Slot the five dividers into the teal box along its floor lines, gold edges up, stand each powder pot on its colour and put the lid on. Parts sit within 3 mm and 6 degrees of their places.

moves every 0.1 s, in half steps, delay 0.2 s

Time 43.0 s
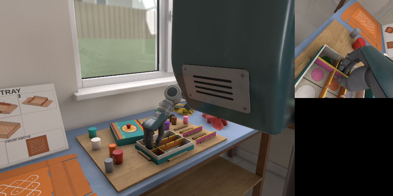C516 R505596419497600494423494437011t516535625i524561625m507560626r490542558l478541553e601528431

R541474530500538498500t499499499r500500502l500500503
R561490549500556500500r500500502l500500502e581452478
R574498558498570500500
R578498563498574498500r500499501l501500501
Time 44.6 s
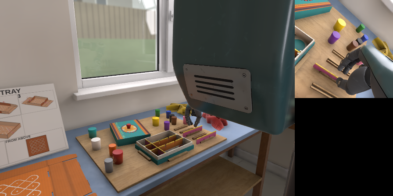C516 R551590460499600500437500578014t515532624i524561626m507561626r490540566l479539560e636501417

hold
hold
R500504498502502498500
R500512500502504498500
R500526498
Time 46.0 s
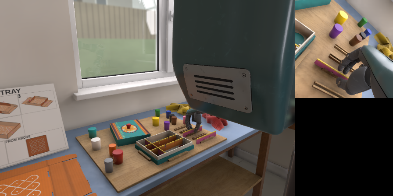C516 R551598461499600500440500580014t515532624i524561626m507561626r490540566l479539560e634506418

Rt500504500i500494500m500495500
Rt500505500i500494500m500495500
Rt500506500
R500492498t500503499i499497499m499499499
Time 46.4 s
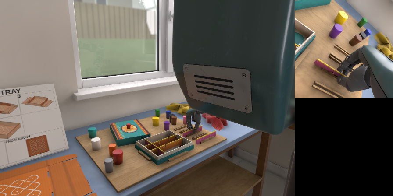C516 R551598461499600500440500580001t515537625i524553626m507553626r490540566l479539560e634506418

R498482496t501507497i498496498m499497498r500500498l500500498
R491462489500492500500t501508497r500500497
R478440480500478500500t501509497i499495498m500495498r500500497l501500497
R463440466500460502500r500500497
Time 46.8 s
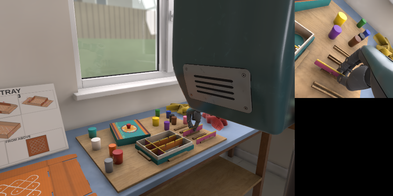C516 R551596460500600500440500580000t515538624i523552626m506552625r490540565l479539558e634505418

R447462452500442502500r500500497l501500498
R438484443500430504500r500500497l500500498
R432496441500424504500
R432500439500424504500r500501498l500501498
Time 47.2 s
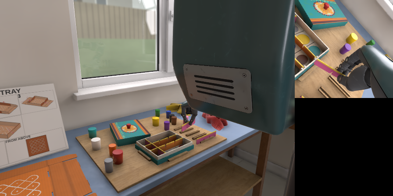C516 R543586452499600499417499556000t515539624i524551626m507552625r490540561l479539556e635501418

R430500436502424504500
R430500436502424504500e454538531
R430500436502422504500r500501499l500501499
R432498439502424504500
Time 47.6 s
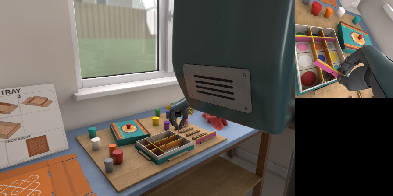C516 R529586440497600498400497504000t515539624i524551626m507552625r490541559l479540553e630507422

R438500441501430506500
R451502455502446504500r499501499
R469508471502466502500
R486508484500482502500
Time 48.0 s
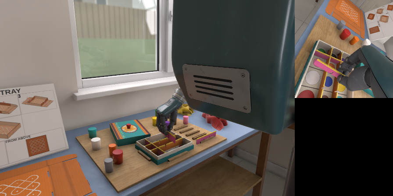C516 R515586427494600496412493453000t515539624i524551626m507552625r490541558l478541553e617517428

hold
hold
hold
R498502496502498498500
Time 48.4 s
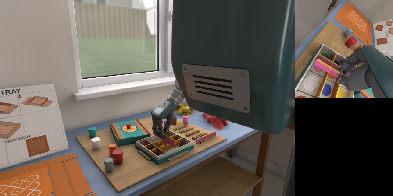C516 R513587425494600495418492443000t515539624i524551626m507552625r490542558l478541553e612521430

R496506496504496496500
R496512496502496496500
R498520498502496498500
R500526498
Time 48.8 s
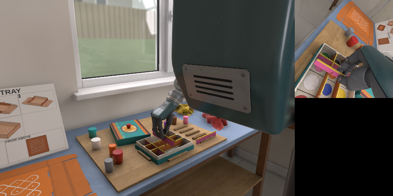C516 R512588425495600497419494442000t515539624i524551626m507552625r490542558l478541553e611521430

R500528498
R500528496
R500526496
R500520498
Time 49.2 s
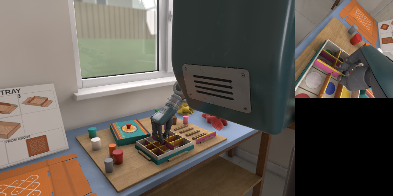C516 R512593425496600497420495440000t515539624i524551626m507552625r490542558l478541553e609523430

R500512498
hold
hold
hold
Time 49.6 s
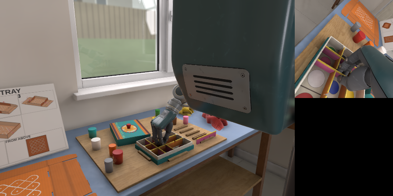C516 R513597424496600497420495440000t515539624i524551626m507552625r490542558l478541553e609525429

R498502498500502498500t501504499i499498500m499497499
Rt499500500i500499500m500499500
Rt500499500i500501500m500501500
R500500498t500498500i500502500m500502500
Rt500499500i501507501m500503500
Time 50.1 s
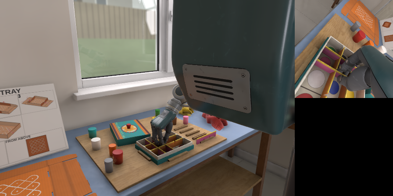C516 R512597424497600497419496441000t515537625i524551626m507552626r490542558l478541553e608525430

R500498498t500498500i500503500m500503500
R500488498t500494500i501510499m500508500r500499502l500499502
R504472498500502500500r501497503l500499504
R518452504500516500500t501498500i500509499r500499506l500500503
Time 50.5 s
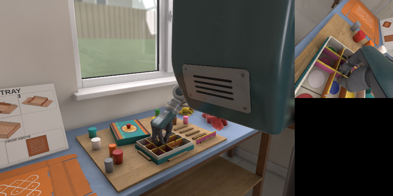C516 R513597424497600497419496441004t514535625i523551626m507555626r490542558l478541553e608525429

R537442512500532500500t501501500i500504500m500501500l500500503
R560454520498550500500r500501503
R576478524498566500500r500500502
R586494527498574500500r500500502l501500501
